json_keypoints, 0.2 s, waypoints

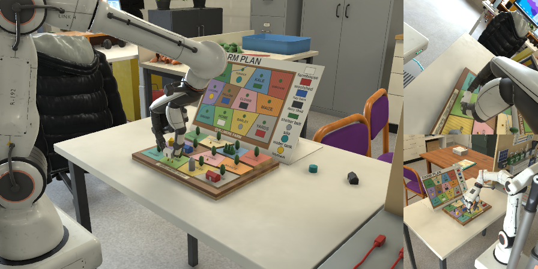R 447 -56 863, 0 0 -100, 0 100 0, 16, tips 21 39 177, 22 90 178, 9 64 89, -14 61 80, -31 60 73. Base. Camera -195 -837 1284, 66 67 -35, 71 -70 -1
{"arm": {"points": [447.3, -55.8, 983.3, 447.2, -74.0, 863.3, 447.2, -37.9, 863.3], "thumb": [21.1, 39.2, 176.5], "index": [21.8, 89.6, 178.1], "middle": [9.5, 63.6, 89.1], "ring": [-14.2, 60.7, 79.6], "little": [-31.2, 59.7, 72.6]}, "base": [0.0, 0.0, 0.000]}

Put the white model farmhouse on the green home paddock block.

{"arm": {"points": [450.1, -55.0, 975.7, 448.6, -66.1, 855.8, 448.6, -46.0, 855.7], "thumb": [21.6, 49.2, 174.5], "index": [23.0, 80.4, 175.8], "middle": [9.4, 63.8, 89.3], "ring": [-14.3, 60.3, 79.4], "little": [-30.3, 59.1, 73.0]}, "base": [0.0, 0.3, 0.000]}
